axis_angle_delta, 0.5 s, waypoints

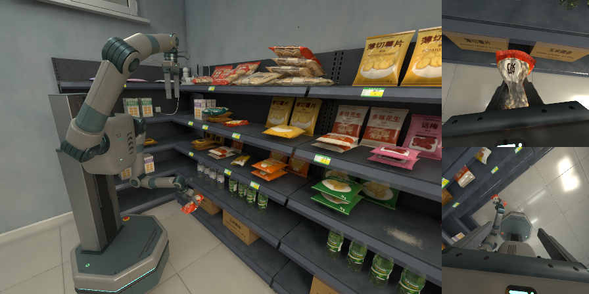R 396 58 1200, 0 0 -100, 0 -100 0, 128. L 440 290 376, 35 33 -88, 84 -53 14, 41. Camera 728 -966 1249, -7 95 -30, 100 7 1

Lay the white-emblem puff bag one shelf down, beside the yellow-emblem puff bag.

right position: 0.0 0.0 0.0; rotation: 0.64 -0.76 -0.09 0.1
left position: 7.8 -6.7 11.2; rotation: 0.41 -0.38 -0.83 15.0; gripper: 3.9
